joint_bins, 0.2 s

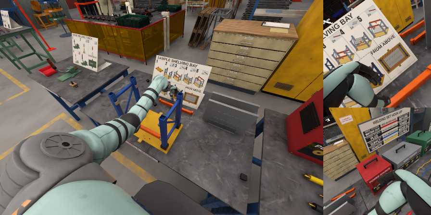R joints 68 138 -44 131 -77 53 -90, 381 -349 1264, 49 66 -57, 59 -73 -34, 81, tips 13 -10 103, 18 89 104, 3 90 105. L joints 44 22 7 58 50 -75 19, 648 301 848, -1 -20 -98, -100 0 1, 35, tips 13 -15 105, 18 -63 106, 4 -64 106. Torso joints 277. Base. Head 32 43. Camera 109 43 1404, 55 38 -74, 52 -85 -5

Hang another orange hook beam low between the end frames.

128 128 128 128 128 128 128 255 128 128 128 128 128 128 128 128 128 128 126 125 115 124 144 118 111 128 128 128 128 128 128 128 128 128 128 128 128 128 128 128
